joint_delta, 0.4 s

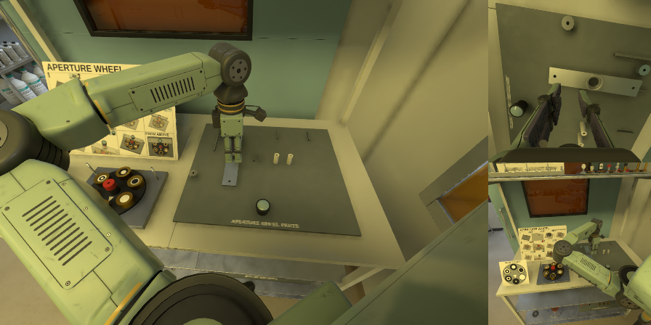R joints -31 109 79 113 68 92 31, 602 -208 904, -1 1 -100, 90 -43 -1, 30. Torso joints 581. Base. Camera 226 -38 1310, 59 -32 -74, -48 -88 0

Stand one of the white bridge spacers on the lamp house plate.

R656488531443524494330500 B500500500
